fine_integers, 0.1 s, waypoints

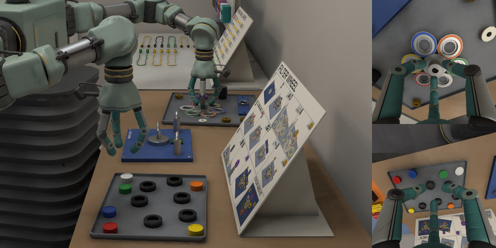R 412 -328 133, 0 0 -100, 50 87 0, 37, tips 0 -27 146, 23 13 147, -23 13 147. L 489 344 35, 0 0 -100, 7 -100 0, 37, tips 0 27 147, 23 -13 146, -23 -13 146. Base. Camera 753 -1381 573, -17 93 -33, 98 19 1
41161,-32846,13279,8109,30332,28,3723,0,-2668,14647,2298,1334,14660,-2301,1333,14660,48871,34449,3498,31367,1075,58,3729,0,2695,14657,2304,-1307,14618,-2304,-1308,14619,0,0,0

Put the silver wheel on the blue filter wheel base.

41144,-32865,13195,7889,30375,-49,3728,0,-2605,14690,2266,1371,14710,-2268,1370,14710,48884,34482,2767,31397,968,-71,3779,0,2693,14701,2341,-1316,14629,-2341,-1316,14630,-18,12,1
